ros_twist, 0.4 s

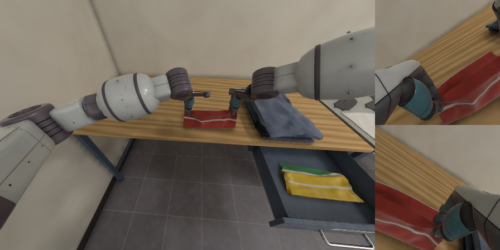R 767 -182 918, 5 4 -100, 100 0 5, 0, tips 19 49 154, 30 63 155, 4 60 155. L 754 45 913, 6 -2 -100, -100 -1 -6, 0, tips 21 -49 152, 25 -66 154, 6 -63 153. Base. Head 5 45. Camera 235 7 1329, 70 6 -71, 9 -100 0

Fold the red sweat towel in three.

right_twist: {linear: {x: 0.053, y: 0.001, z: -0.020}, angular: {x: 0.06, y: 0.42, z: 0.00}}
right_gripper: {position: 0.000}
right_thumb: {thumb_x: 0.000, thumb_y: 0.000, thumb_z: 0.000}
right_index: {index_x: 0.000, index_y: 0.000, index_z: 0.000}
right_middle: {middle_x: 0.000, middle_y: 0.000, middle_z: 0.000}
left_twist: {linear: {x: 0.052, y: -0.001, z: -0.018}, angular: {x: -0.03, y: 0.56, z: 0.00}}
left_gripper: {position: 0.000}
left_thumb: {thumb_x: 0.000, thumb_y: 0.000, thumb_z: 0.000}
left_index: {index_x: 0.000, index_y: 0.000, index_z: 0.000}
left_middle: {middle_x: 0.000, middle_y: 0.000, middle_z: 0.000}
cmd_vel: {linear: {x: 0.000, y: 0.000}, angular: {z: 0.000}}
head: {pan: 0.00, tilt: 0.00}
